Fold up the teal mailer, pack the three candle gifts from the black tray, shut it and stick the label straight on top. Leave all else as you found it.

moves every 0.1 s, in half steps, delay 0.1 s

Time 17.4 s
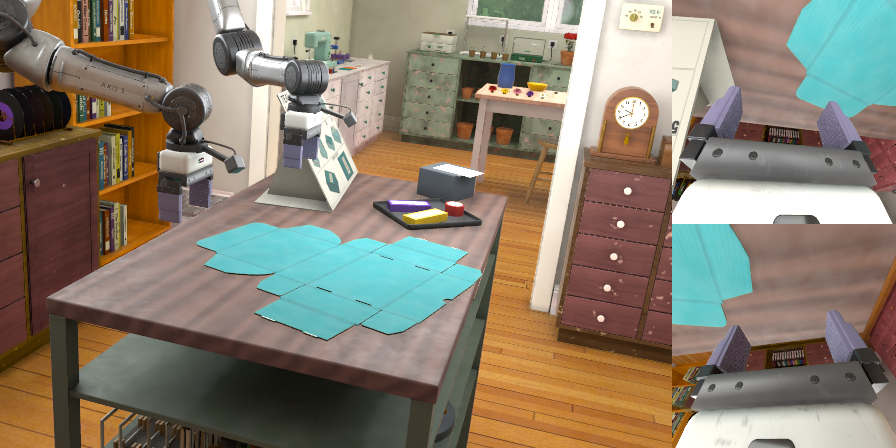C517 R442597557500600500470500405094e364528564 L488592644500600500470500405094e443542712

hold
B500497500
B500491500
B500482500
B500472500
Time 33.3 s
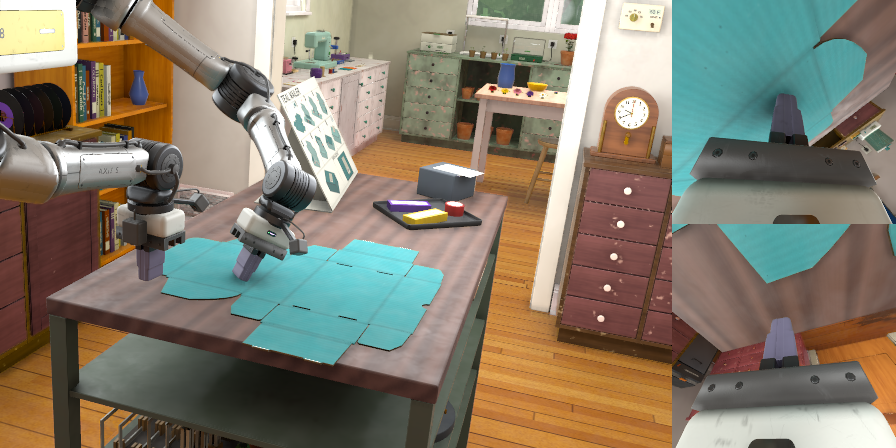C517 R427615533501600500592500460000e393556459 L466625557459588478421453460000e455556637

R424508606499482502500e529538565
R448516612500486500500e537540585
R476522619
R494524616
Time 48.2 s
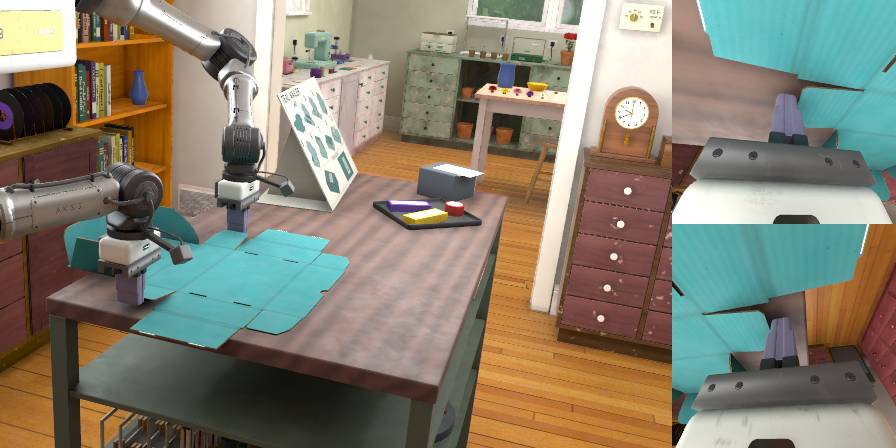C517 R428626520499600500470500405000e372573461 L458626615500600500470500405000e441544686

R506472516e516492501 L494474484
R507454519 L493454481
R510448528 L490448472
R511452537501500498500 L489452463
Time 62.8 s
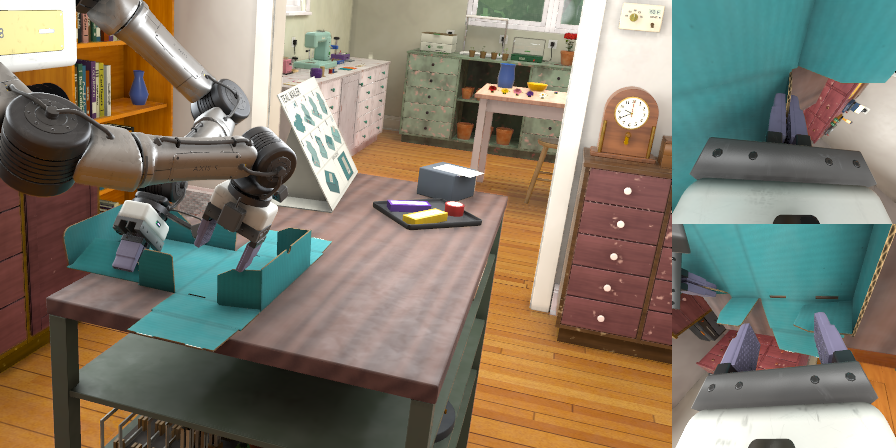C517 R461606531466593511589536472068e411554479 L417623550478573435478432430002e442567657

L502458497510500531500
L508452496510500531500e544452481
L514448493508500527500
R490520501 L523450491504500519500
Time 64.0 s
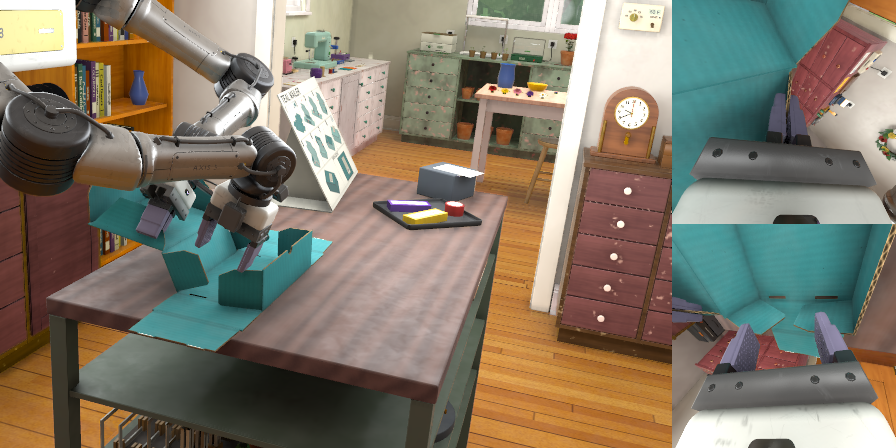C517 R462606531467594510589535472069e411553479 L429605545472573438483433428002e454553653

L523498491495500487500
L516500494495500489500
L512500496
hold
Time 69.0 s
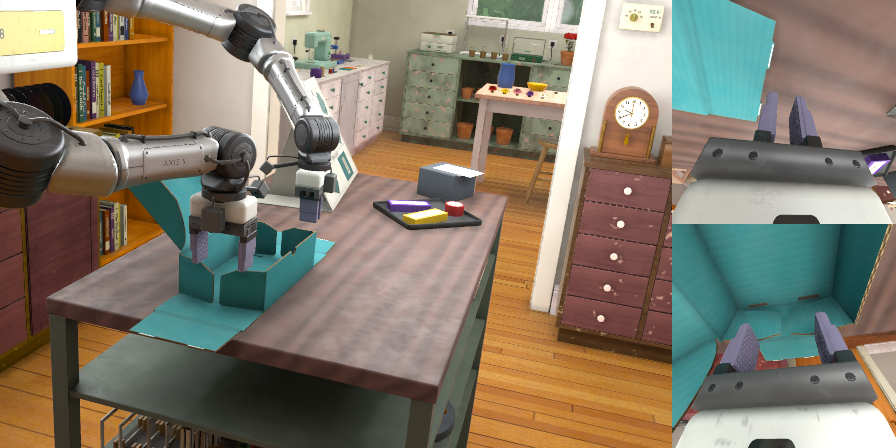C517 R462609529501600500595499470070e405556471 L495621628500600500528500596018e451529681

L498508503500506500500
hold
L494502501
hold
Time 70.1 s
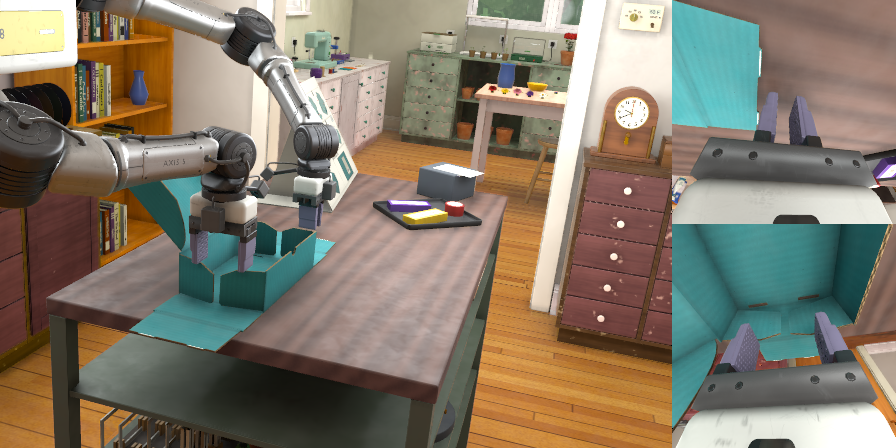C517 R462609530501600500595499470070e405556471 L495623629500600500532500595018e451530680

hold
L496510499
L493518496
L493520493
L494514494
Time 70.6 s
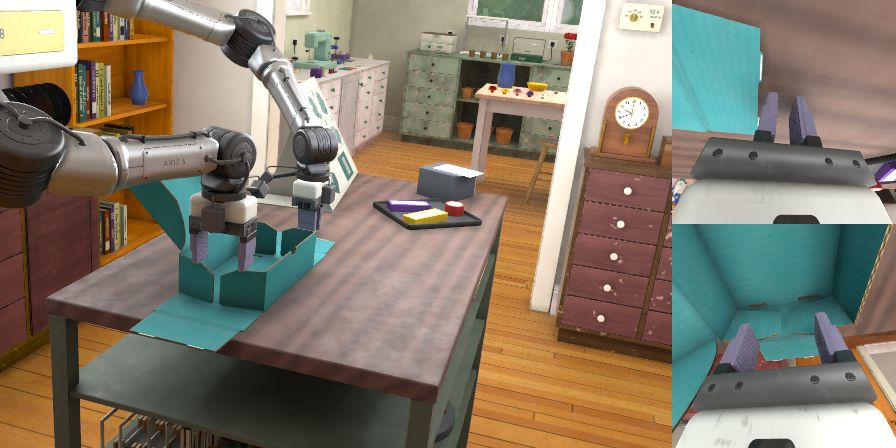C517 R462609529501600500595499470070e405556471 L495626627500600500532500595018e452532679

L492508487
L488504482
L488502485
hold
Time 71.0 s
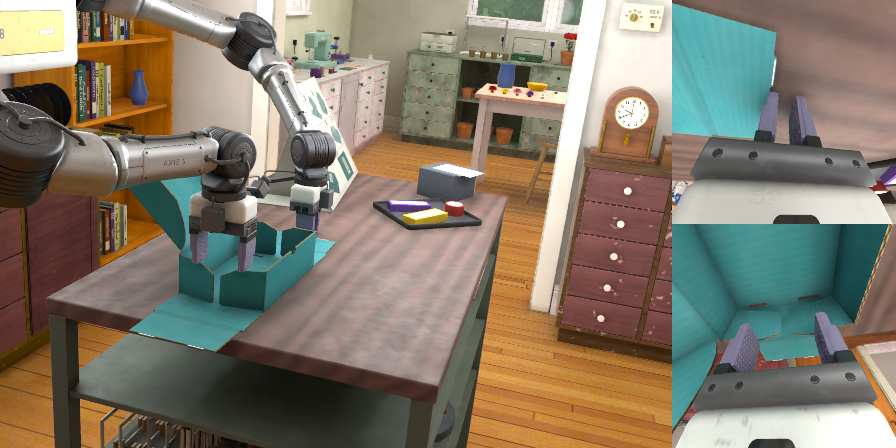C517 R462609530501600500595499470069e405556471 L494626625500600500532500595017e452533677

hold
L493494496
L493488496
L492482494
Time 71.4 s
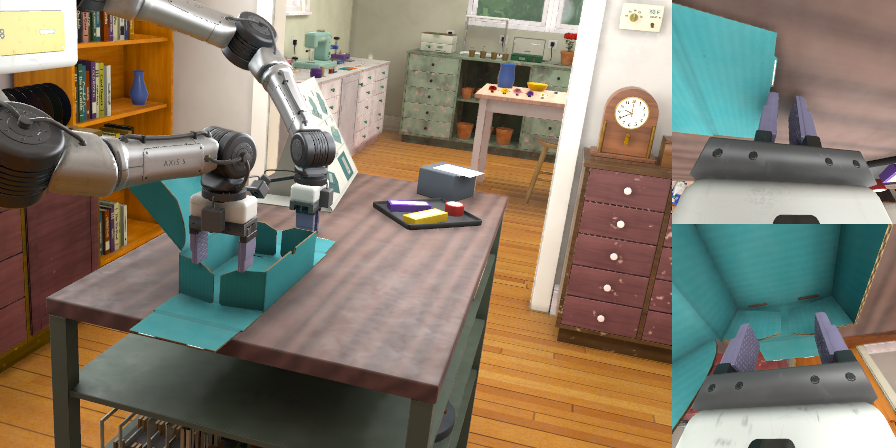C517 R462609530501600500595499470069e405556471 L494624625500600501532499595017e452532678

L491478492
L491474489e502484504
L490474486e504482501
L489474481
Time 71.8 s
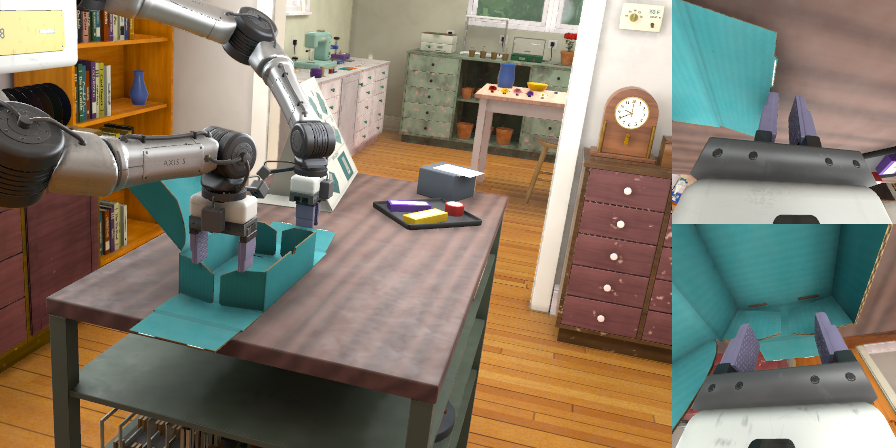C517 R462609530501600499595499470069e405555471 L494619624500600501532499595017e453529679

L488476478
L486478474
L487482479
L497504505
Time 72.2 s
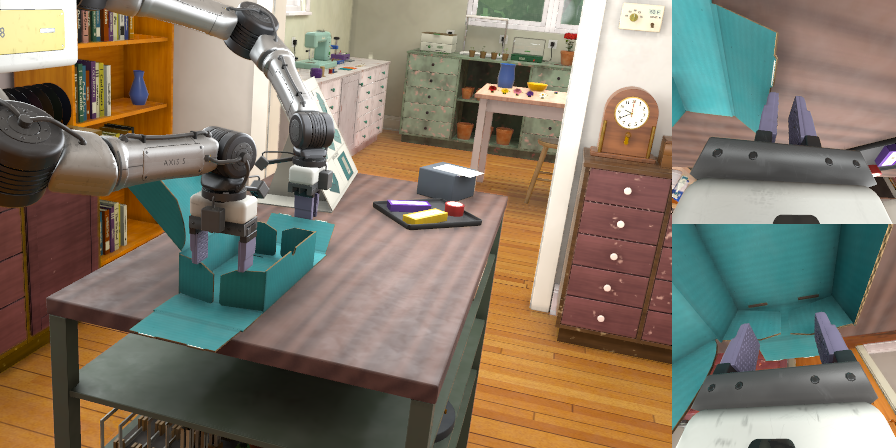C517 R462609530501600499595499470069e404555471 L492614621500600501532499595017e453526679

L506532531
L507558536
L501564520
L494534501
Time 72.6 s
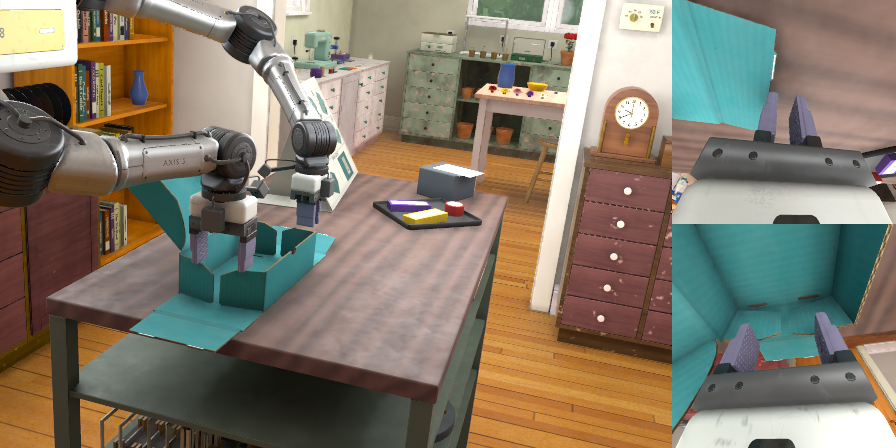C517 R462609529501600500595499470070e405555471 L494624626500600500532500595018e452531678

L492494487
L491470484
L489464481
L487464477
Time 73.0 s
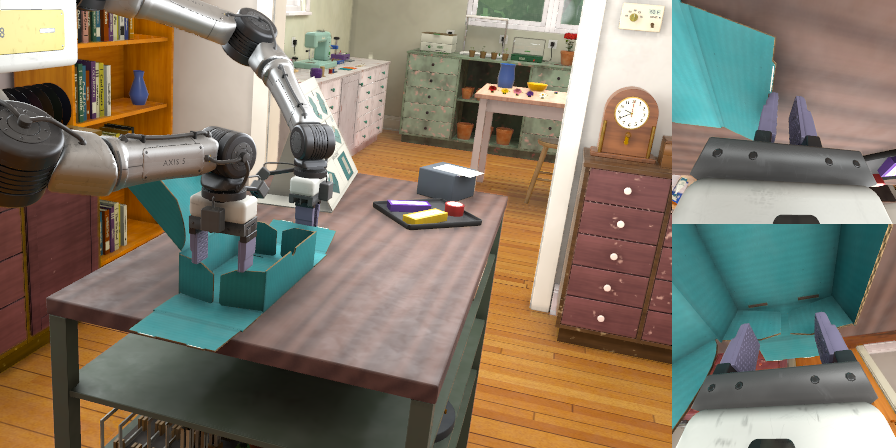C517 R462609530501600500595499470069e405555471 L493619623500600500532500595017e452529679

L486466471
L485472468e510484492
L483476464
L482486459493500503500
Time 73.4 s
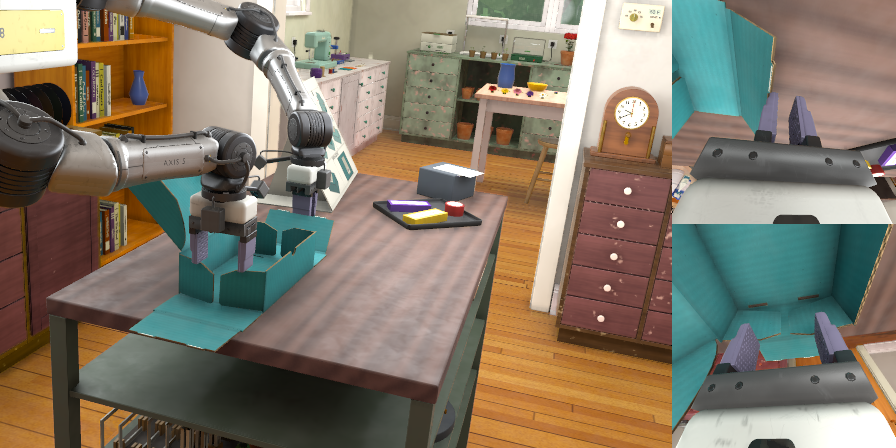C517 R462609530501600499595499470069e405556471 L491613617500600500532500595018e454526678

L480500455488500504500
L479514457484500506500
L481524463483500508500
L487538479477500509500
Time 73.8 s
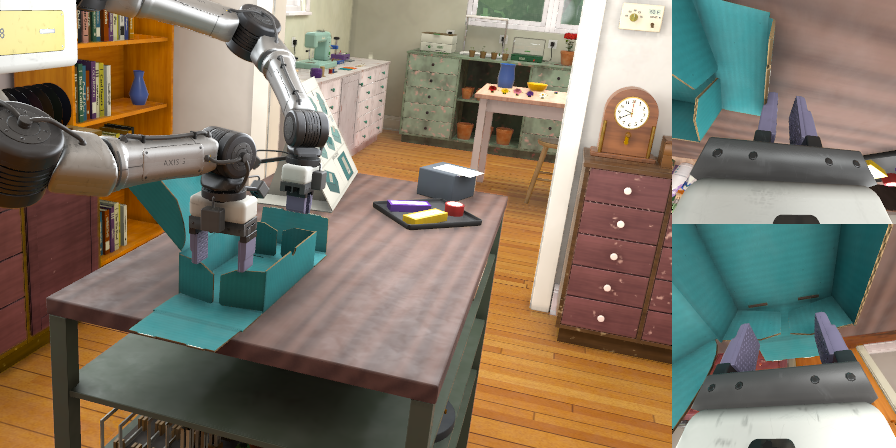C517 R462609530501600500595499470069e405556471 L488614608495599488532513594018e455529676

L493550496472500510500
L495556504471498511500
L497542505474498509500
L496524502484500506500
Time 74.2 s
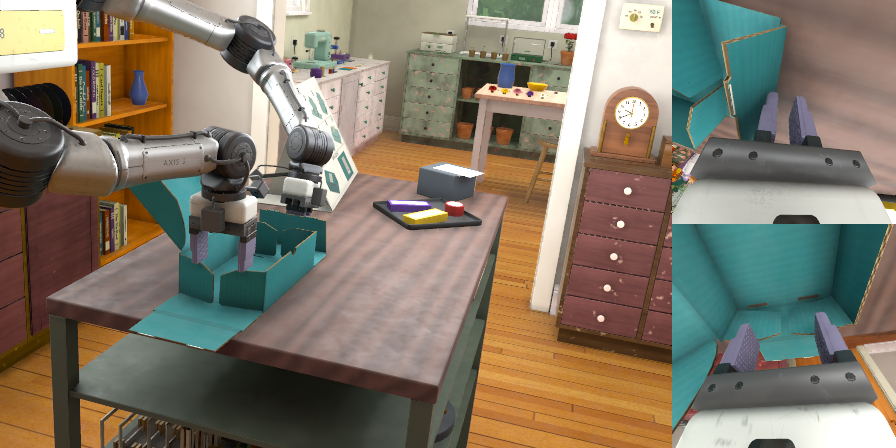C517 R462609530501600500595498470069e405556471 L488624608489594469530533589018e451536677

L494506498
L492486494
L491472489
L488462482e507476504
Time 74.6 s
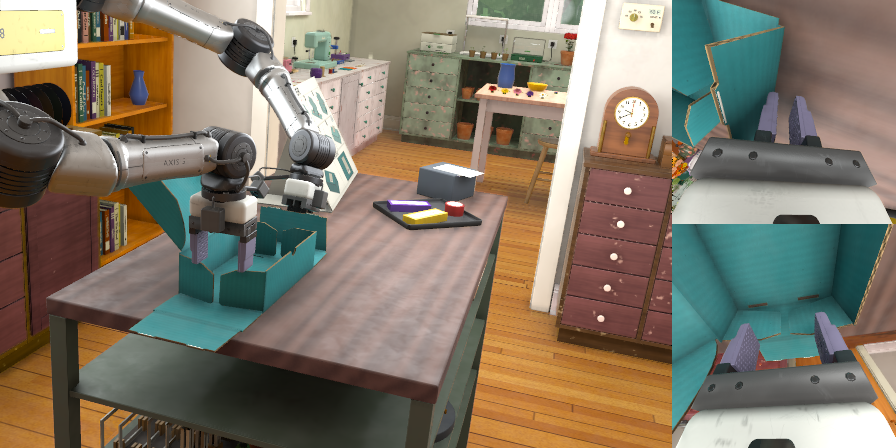C517 R462609530501600500595498470069e405556471 L488621608489594468530534589018e451535678

L486456474e509474501
L482456466e509478497
L480458458
L479466449
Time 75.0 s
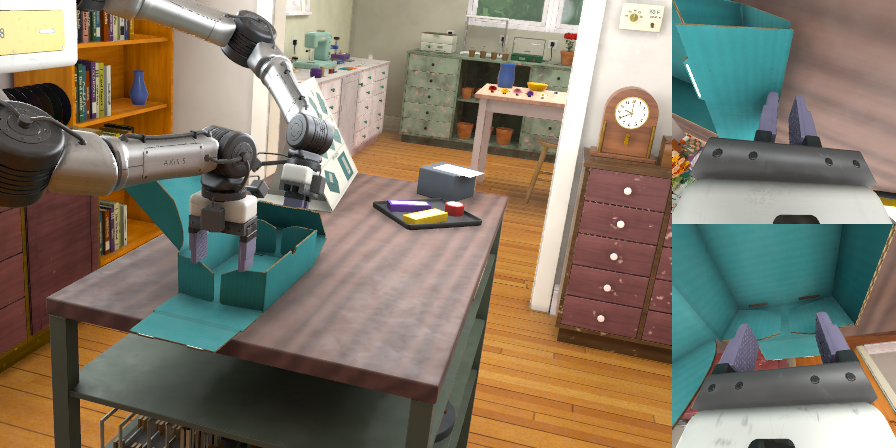C517 R462609530501600500595499470070e405555471 L486612601489594468530534589018e453531678

L476472446
L474480442
L472488438
L474498442
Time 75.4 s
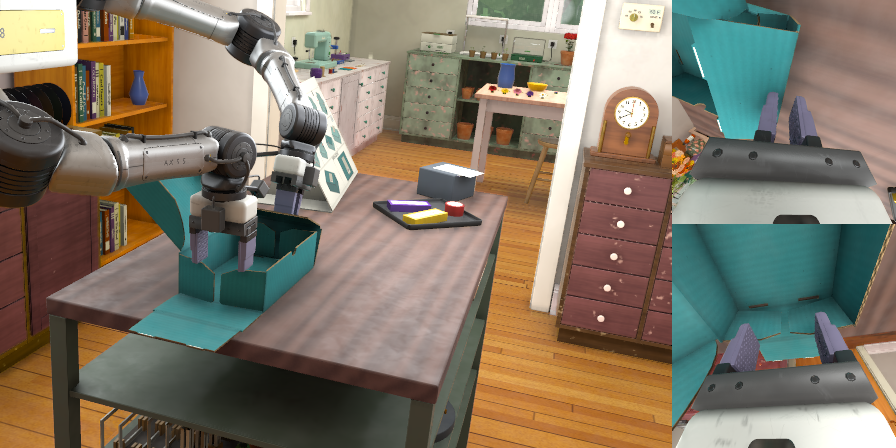C517 R462609530501600500595499470070e405556471 L481607588489594467530535589018e456530673

L478506454
L486508474
L491508489
hold
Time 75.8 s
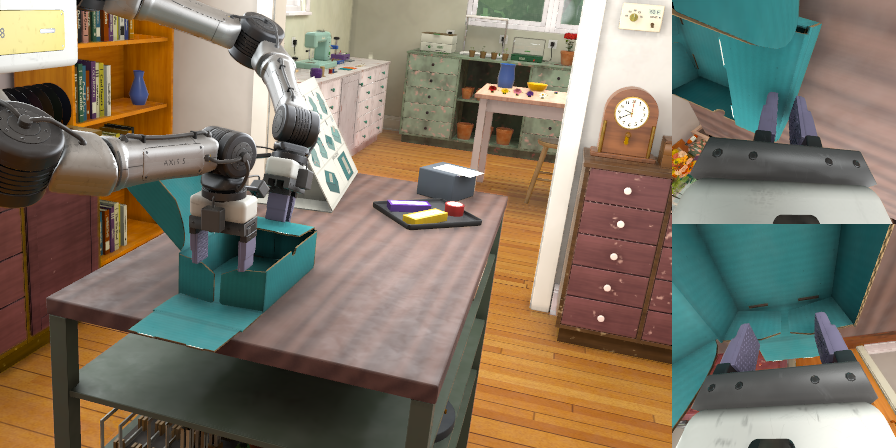C517 R462609530501600500595499470069e405556471 L480607583489594467530535589018e457532669

hold
hold
L493514500515500496500e513492477
L493524500531500490500
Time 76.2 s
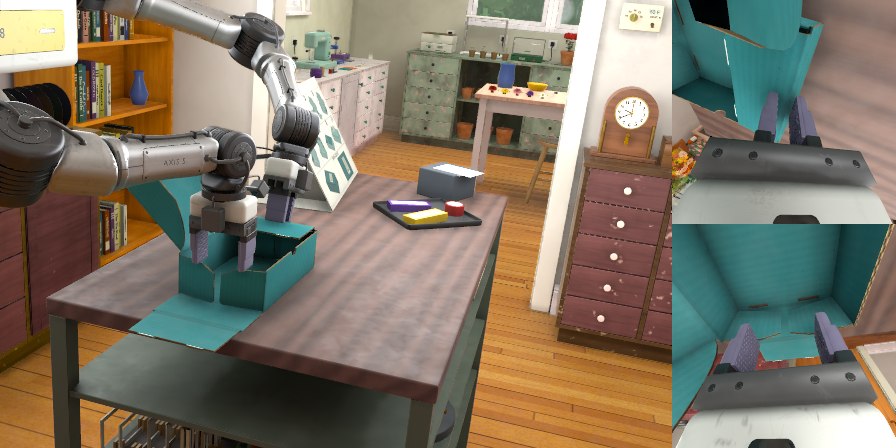C517 R462609530501600500595499470069e405556471 L480607583490595470530531590018e458531667

L493530500538500487500
L493538503537500489500
L495542504531500490500
L496548507523500491494
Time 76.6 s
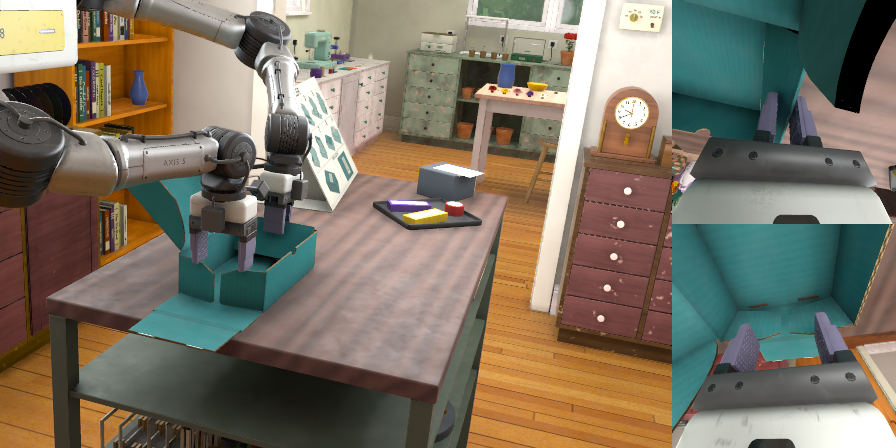C517 R462609530502600500595498470069e405556471 L480614583498600494532506594019e462531657

L494548508512500496500
L495546511
L497536512
L494524508503498499494
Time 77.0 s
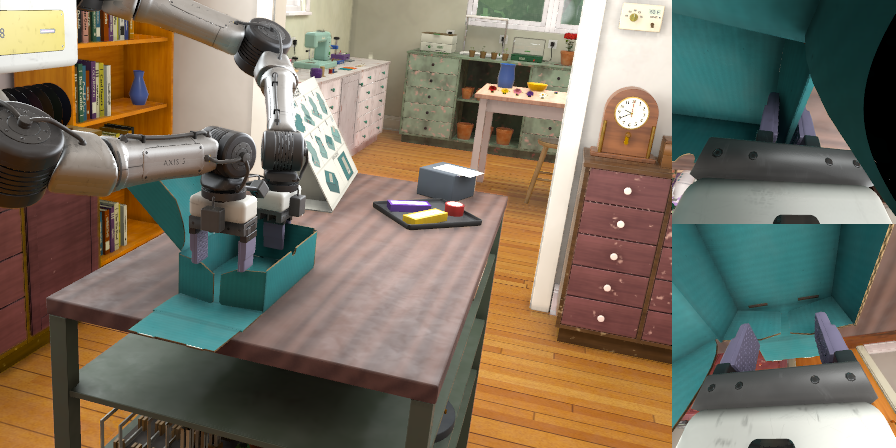C517 R462609530502600500595498470070e404556471 L480620583500600499533502595015e462534653

L494514508
L493512507503500499496
hold
hold
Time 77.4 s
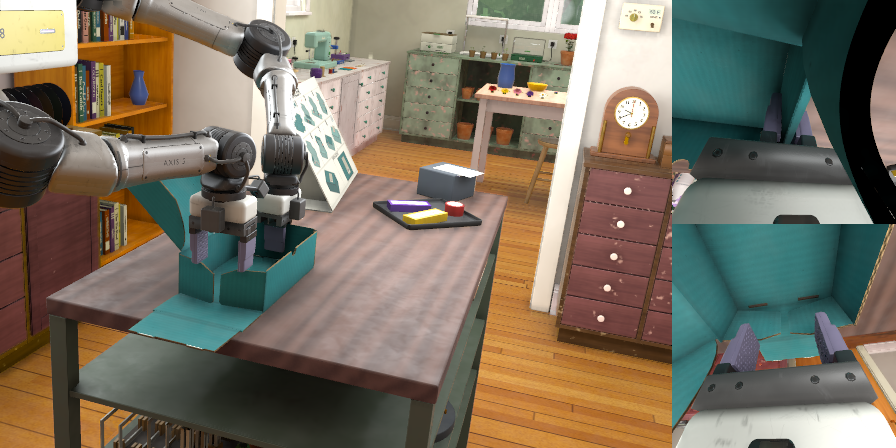C517 R462609530501600500595498470070e405556471 L480621584500600499533501595010e462535653

L492520504
L492530504
L492536504
L492536504
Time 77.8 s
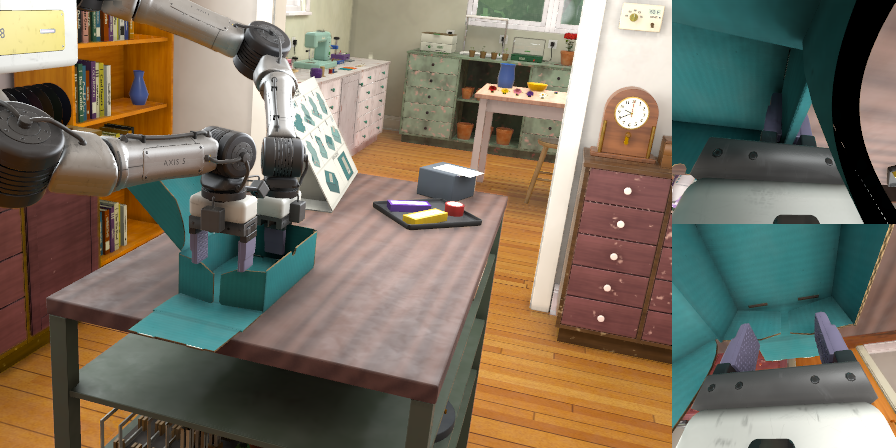C517 R462609530501600500595498470070e404556471 L481623584500600500533500595009e462536653

L492532504
L492532504
L492532504
hold
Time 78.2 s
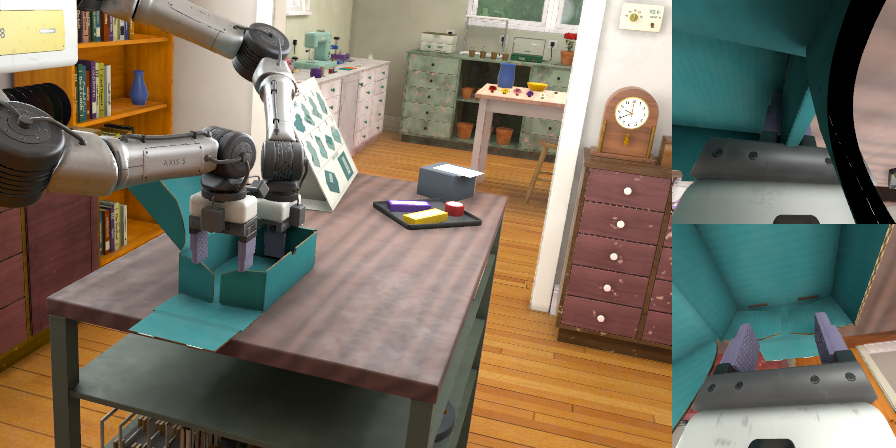C517 R462609530502600499595498470069e404556471 L481624584500600500533500595009e462536652

L492530504
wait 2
R482490480502482501460 L492526504
R476464457502462501460 L492520504
R474466432500444500460 L492514504
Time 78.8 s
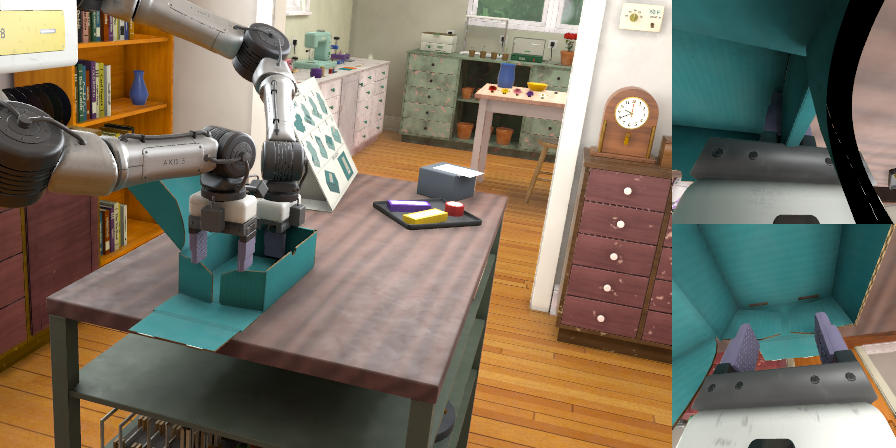C517 R460607527501600500598499478070e403553466 L481624584500600500533500595009e462537652

R473488422500432500460 L492510504
R470508419499426502461
R470516419501424503500 L492508504
R475528423502424501500
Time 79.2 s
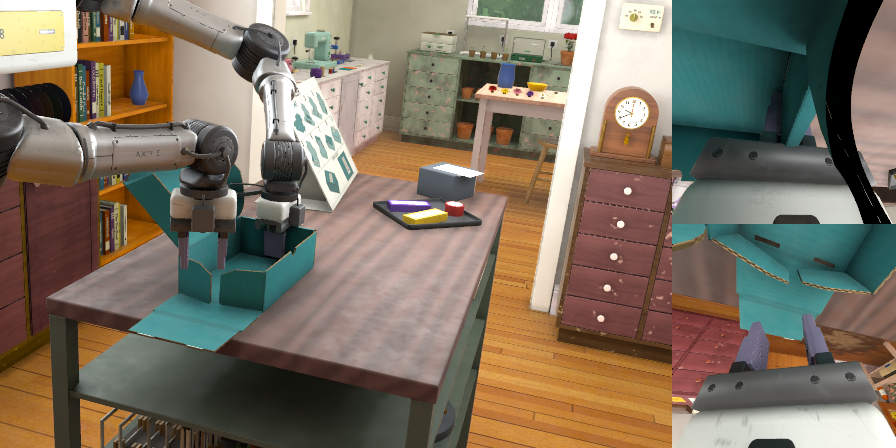C517 R455605508500600500594500534030e395546454 L480624584500600500532500595009e462536653

R474544427500424500500e462482463
R474558432500424500500e467488470
R474562434500424500500
R474564434500424500500
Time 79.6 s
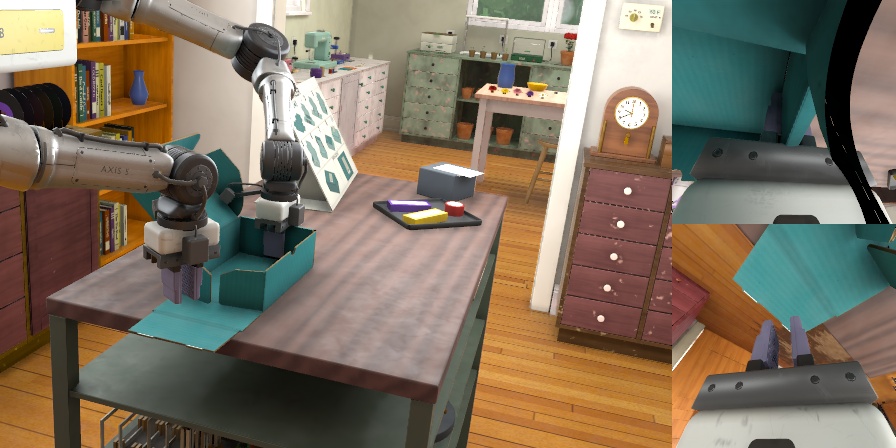C517 R450614495500600501567500574018e388544447 L480624584500600500532500595009e462536653

R475562440500430500500
R485546468500456500500
R497528501
R507512522
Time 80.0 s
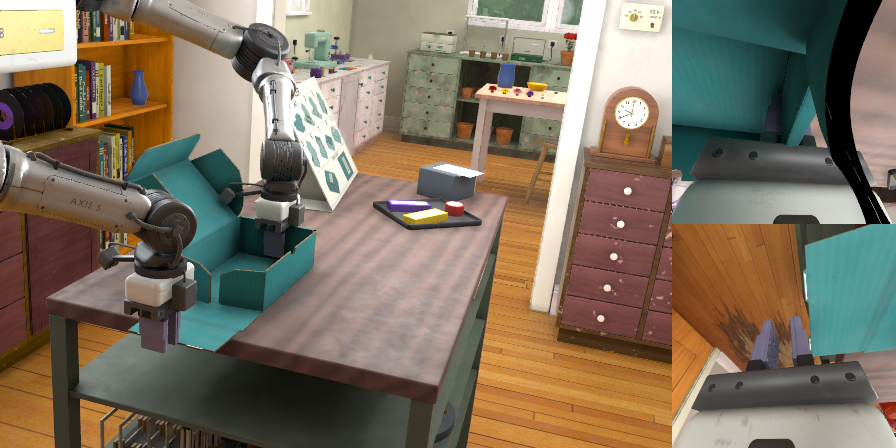C517 R447626486500600501532499595018e385545446 L480624584500600500532500595009e462536653

R507504526
R503500517
hold
R502502508
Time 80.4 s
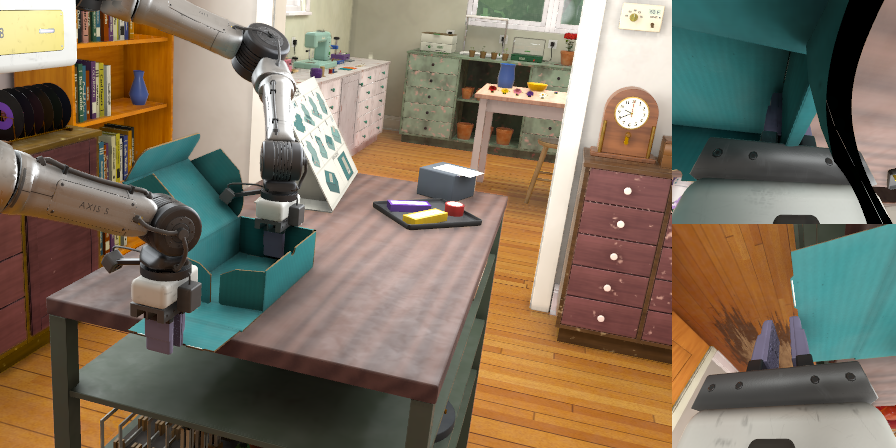C517 R448626489500600500532500595017e386546447 L480624584500600500532500595009e462536653

hold
R502500508
R502492508
R501484510
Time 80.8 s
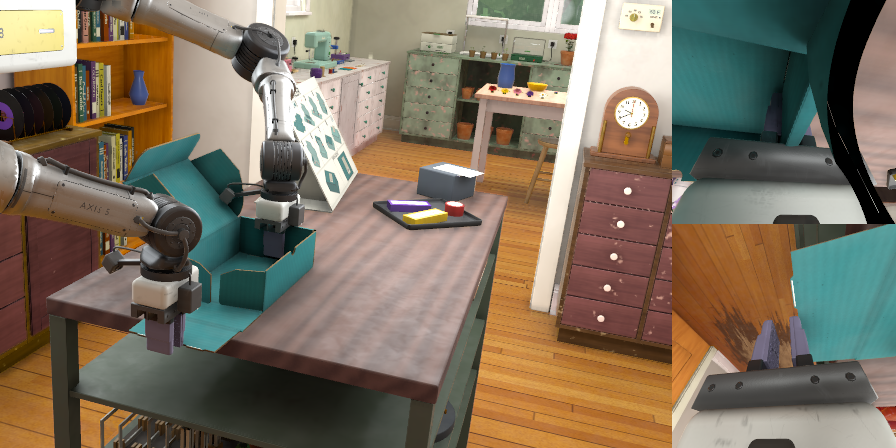C517 R448626489499600500532501595017e387546447 L480624584500600500532500595009e462536653

R501480510
R502476511
R504474515
R505472518
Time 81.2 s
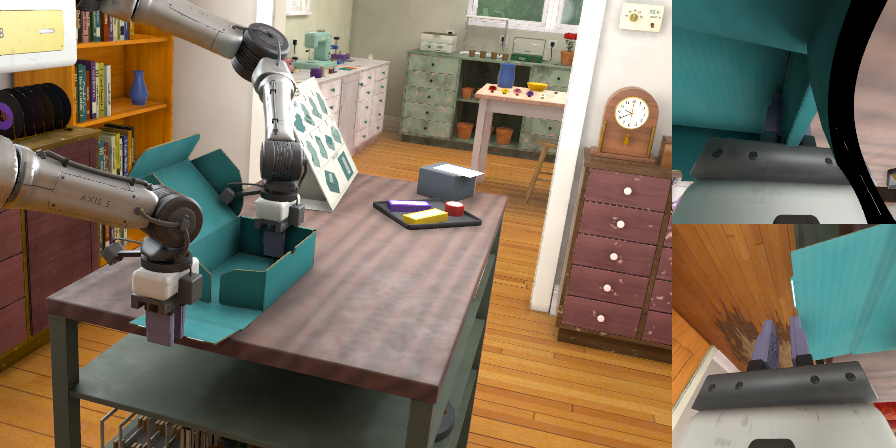C517 R448621489499600499532501595017e387544446 L480624584500600500532500595009e462536653

R504472522
R505474525
R507476526
R505482525
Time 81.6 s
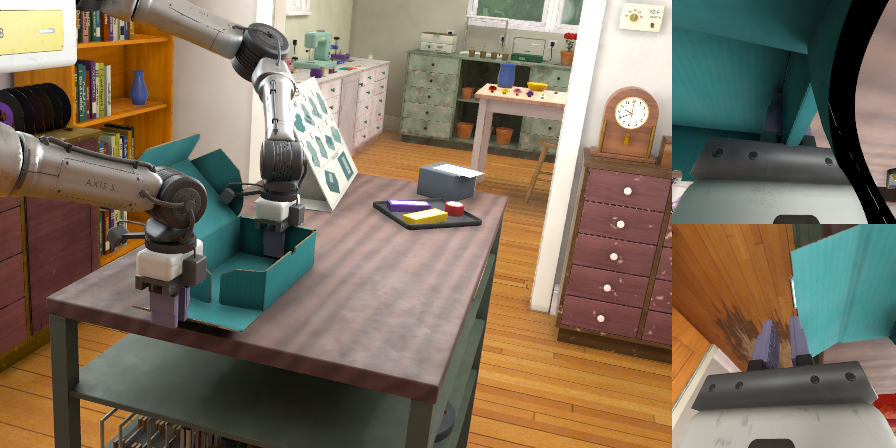C517 R449615492499600500532501595017e388542446 L480624584500600500532500595009e462536653

R497504501
R487532472
R485556468
R491562482
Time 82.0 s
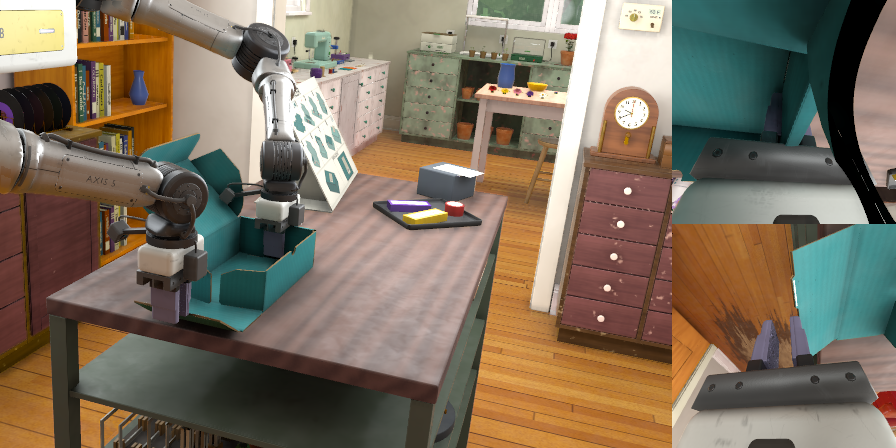C517 R448618489500600500532500595018e386544445 L480624584500600500532500595009e462536653

R497534501
R501494513
R505468518
R507462522e516480498
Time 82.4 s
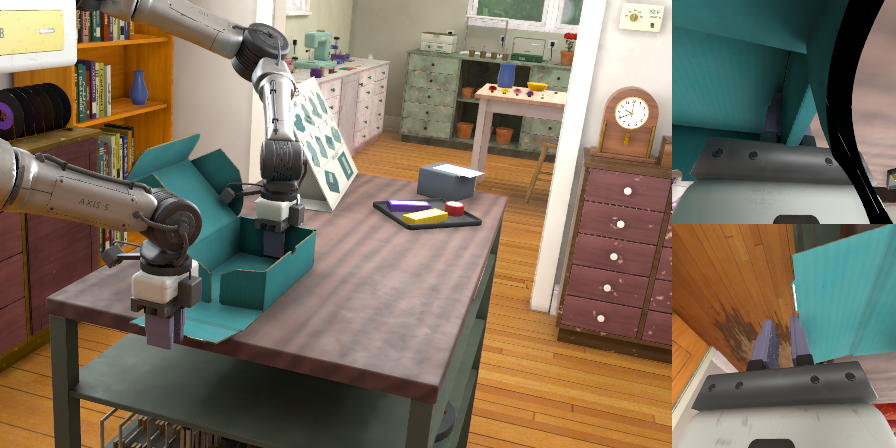C517 R448622490500600500532500595017e386545446 L480624584500600500532500595009e462536653

R508464527
R509466533
R511470537
R513476542
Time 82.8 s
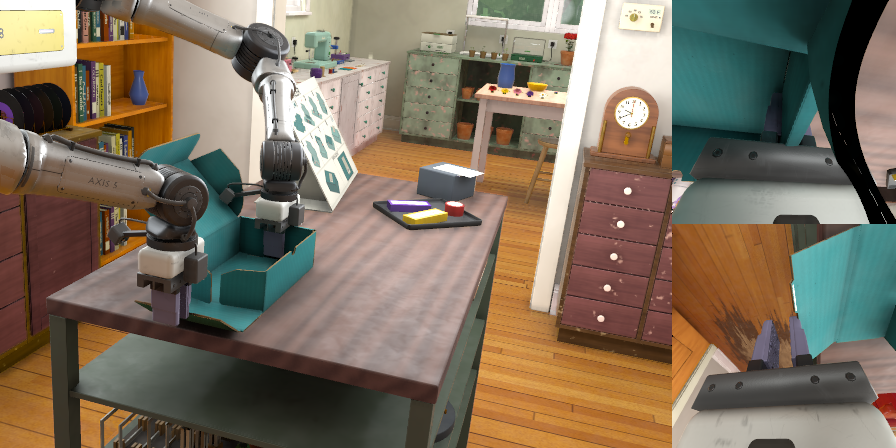C517 R450614495499600500532500595017e390542447 L480624584500600500532500595009e462536653

R515488546507500497500
R515502549511500495500
R513512545515500496500
R510522538519500493500
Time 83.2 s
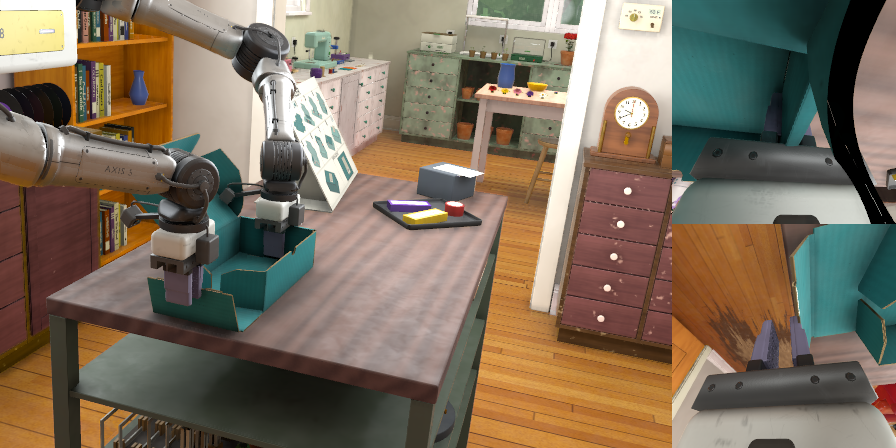C517 R453613503502600505532495595018e393543450 L480624584500600500532500595009e462536653

R504536522524500492500
R497550505528500490500
R495548497529500489500
R496540495526500491500
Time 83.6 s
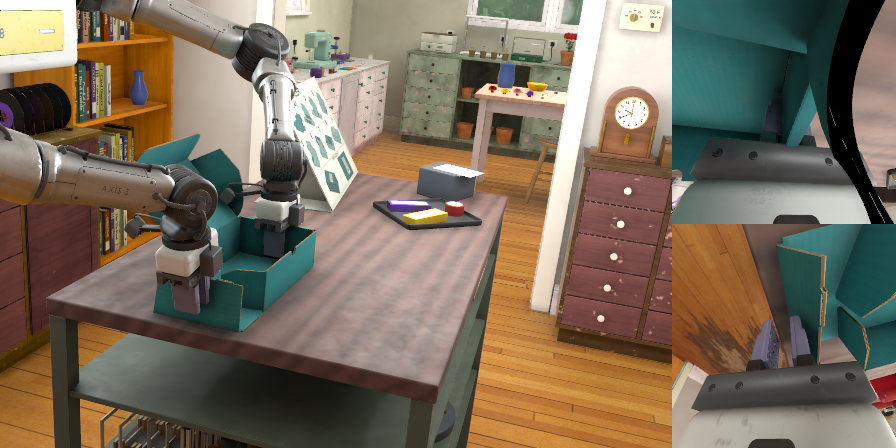C517 R454621506509596526531473591018e387549449 L480624584500600500532500595009e462536653

R497524498516500494500
R498506503
R499486509
R502470516
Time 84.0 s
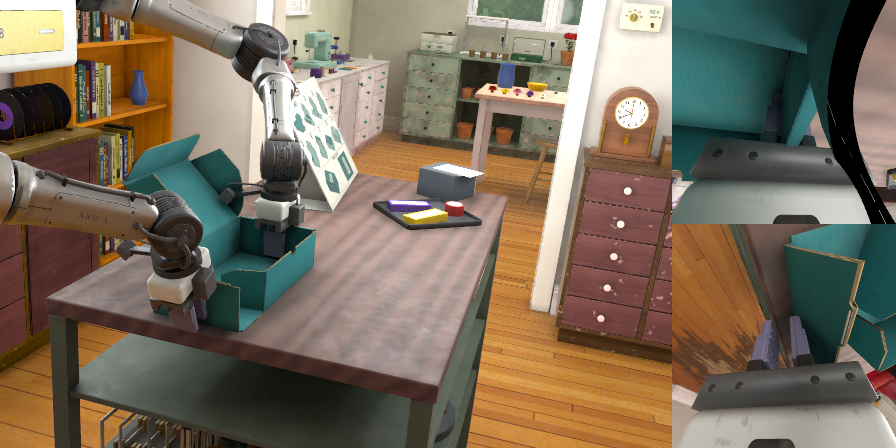C517 R454624506511594532530466589017e385551449 L480624584500600500532500595009e462536653

R504460519
R507456526
R510456536
R513456545
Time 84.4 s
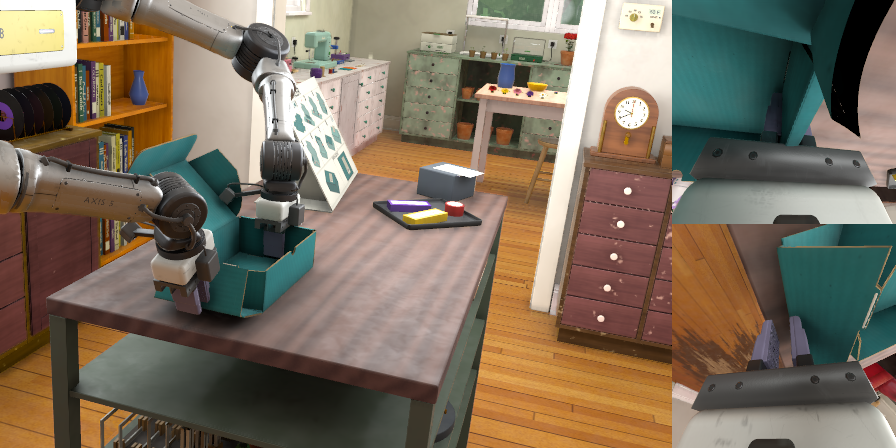C517 R455614510511594532530466589017e387548449 L480624584500600500532500595009e462536653

R516464552
R518470556
R519480558
R519488561
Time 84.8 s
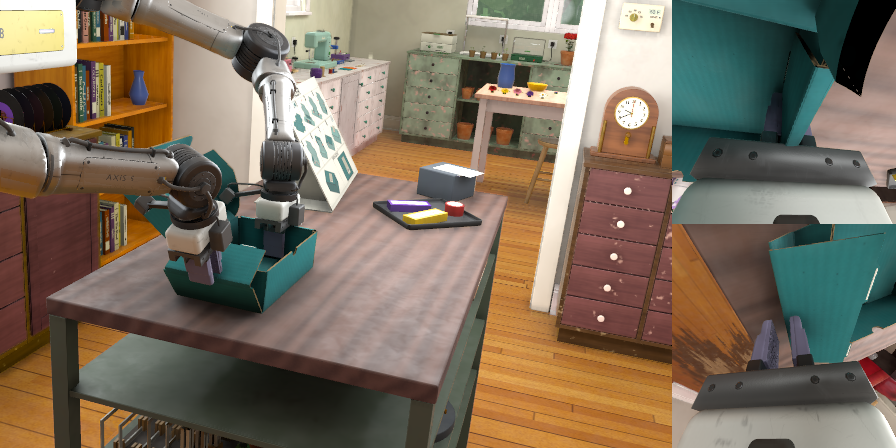C517 R459608520511594533530465589018e394548453 L480624584500600500532500595009e462536653

R516498554
R513506545e532502531
R507508526
hold
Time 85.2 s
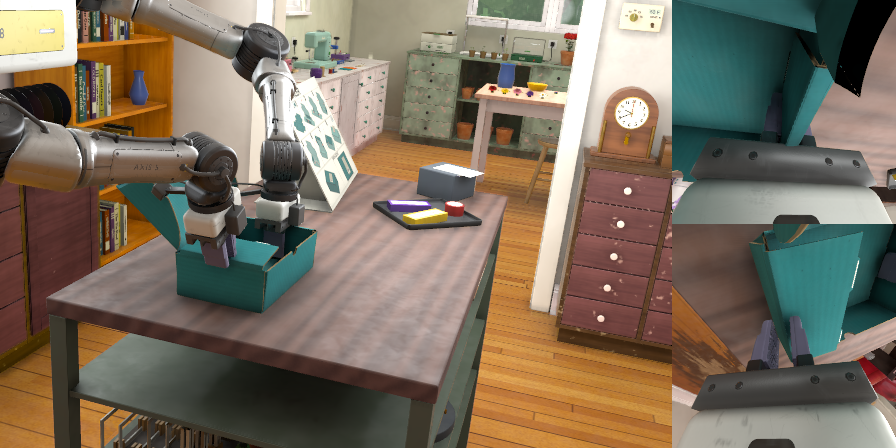C517 R462607530511594533530465589018e400548459 L480624584500600500532500595009e462536653

hold
hold
R496512502486500507500
R496522502471500511500
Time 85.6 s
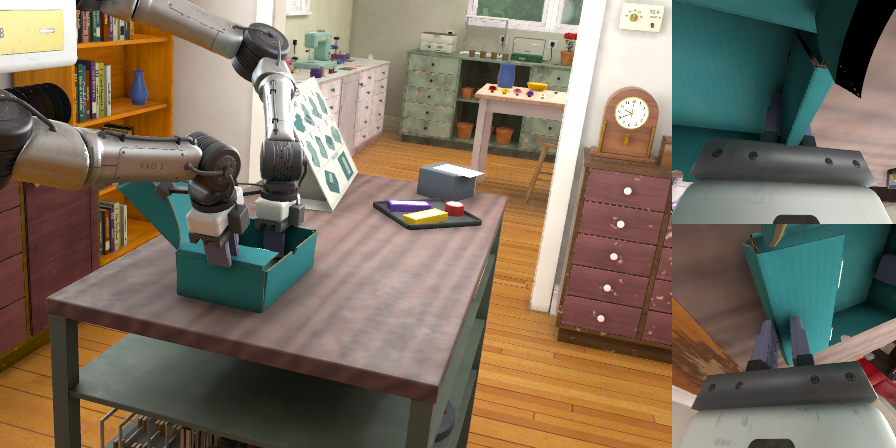C517 R462607531511594532530466589018e401548460 L480624584500600500532500595009e462536653

R496530502462500513500
R496542502464500514500
R497546501471500511500
R497550498478498507494
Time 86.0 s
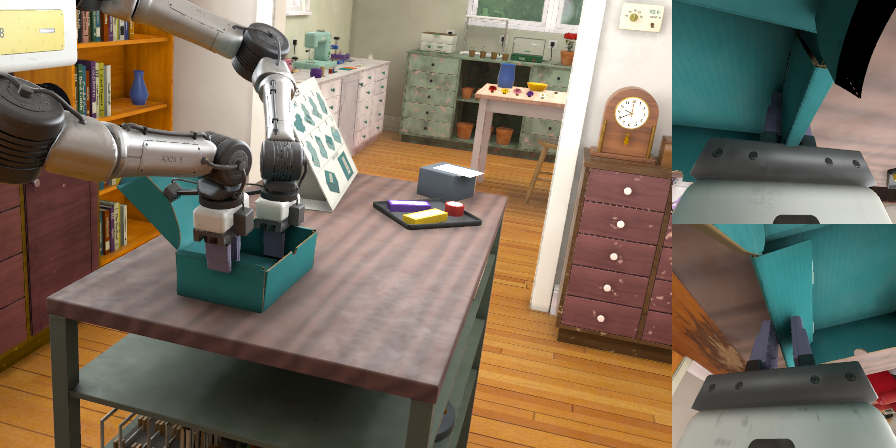C517 R463613531502600506532494594019e409547469 L480624584500600500532500595009e462536653

R495548497488500504500
R492548494
R490538493
R492526494
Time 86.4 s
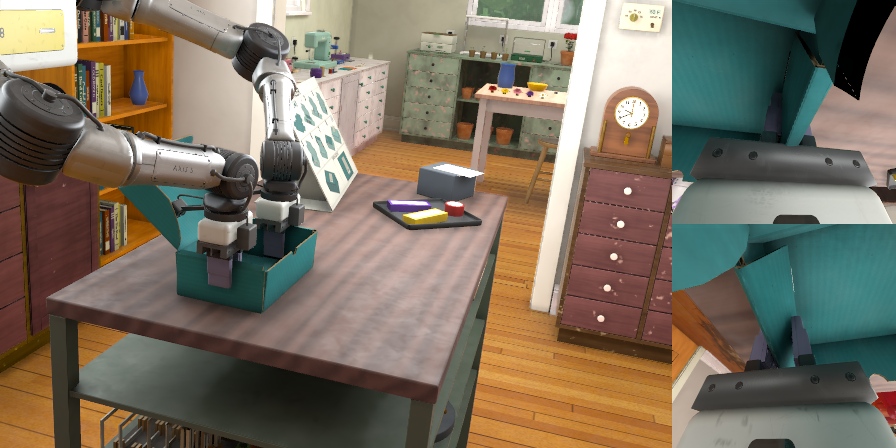C517 R463620530500600501532499595016e410549472 L480624584500600500532500595009e462536653

R492516497499500502494
hold
R494510498499498502495
hold
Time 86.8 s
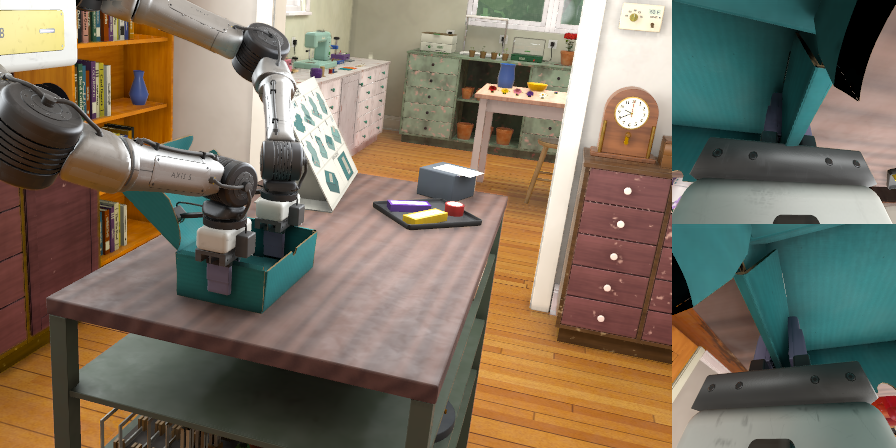C517 R462621530500600500532500595012e409550472 L480624584500600500532500595009e462536653

R494510501500500500500
hold
R494510501499500502497
R494508501499500502497
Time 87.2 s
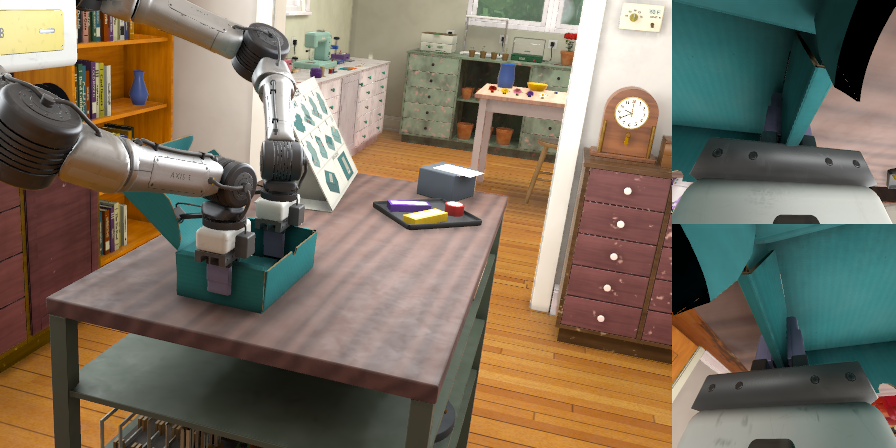C517 R462621530500600500532500595010e409550472 L480624584500600500532500595009e462536653

R494508501500500500497
hold
R495508504500500500497
R495512504
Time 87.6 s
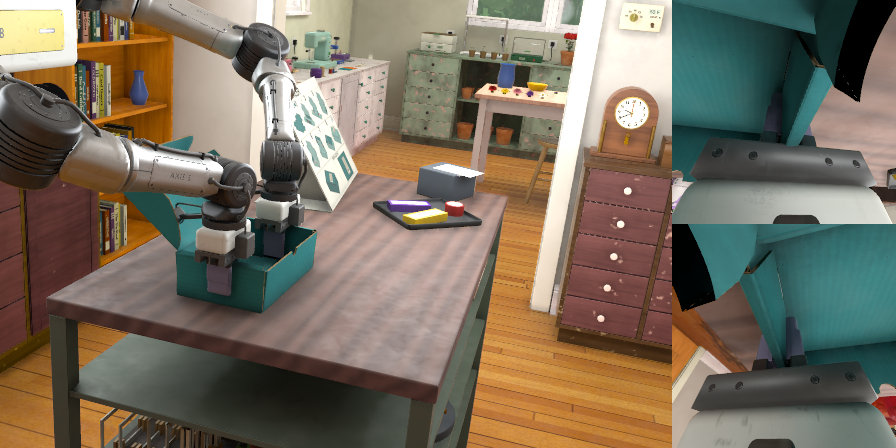C517 R462621529500600500532500595009e409550472 L480624584500600500532500595009e462536653

R495520504
R495528504
R495536504
R495540504502500501507
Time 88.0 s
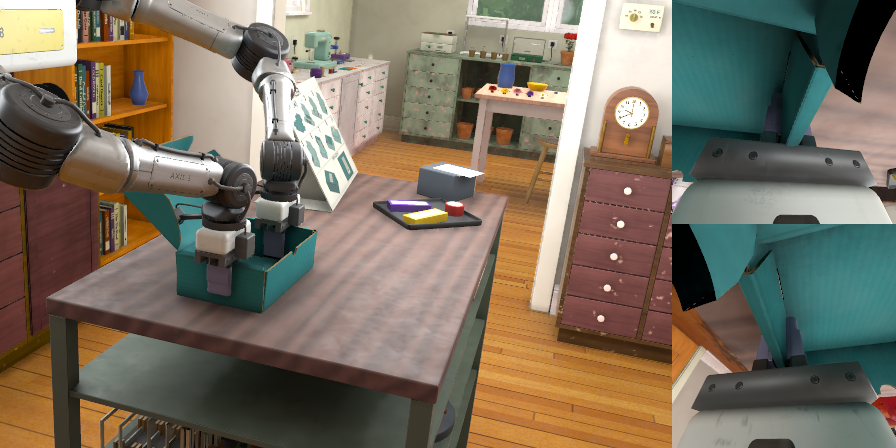C517 R462622529500600500532500595009e409550473 L480624584500600500532500595009e462536653

R493536503
R493534503
R492532504
R492530504500498500507
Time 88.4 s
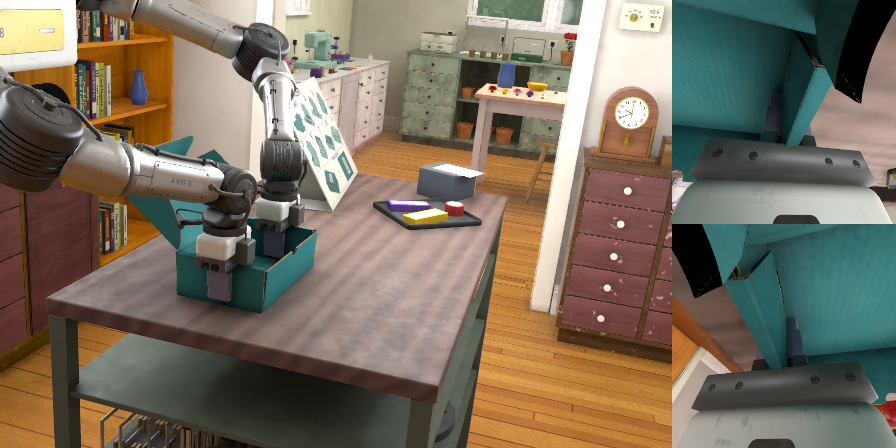C517 R463624529500600500532500595010e409551473 L480624584500600500532500595009e462536653

hold
hold
hold
hold
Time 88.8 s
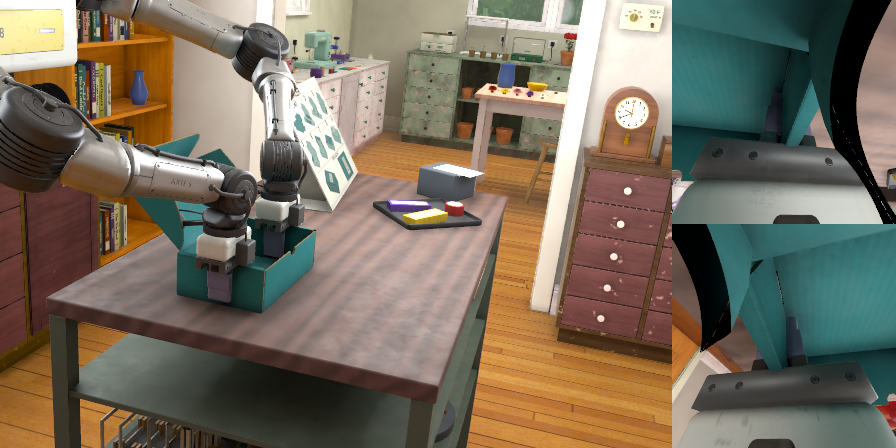C517 R463624529500600500532500595010e409551474 L480624584500600500532500595009e462536653

R493520503502500501521 L494504501500500500521
R493510503 L494500501
R493500503 L494496501
R493492503 L494492501
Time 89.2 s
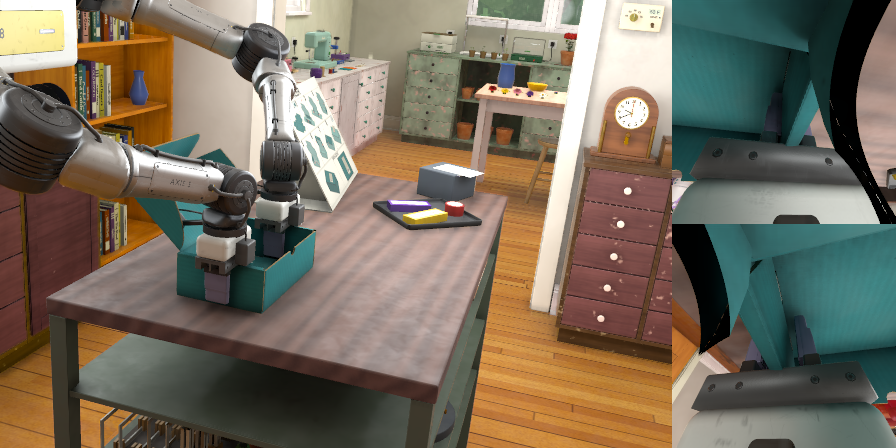C517 R462623530500600501532499595031e409551473 L480623584500600500532500595009e462536653

R494494501
R499488497 L502492501
R501444498 L502466501
R501398496498502499500 L502436501e509460516
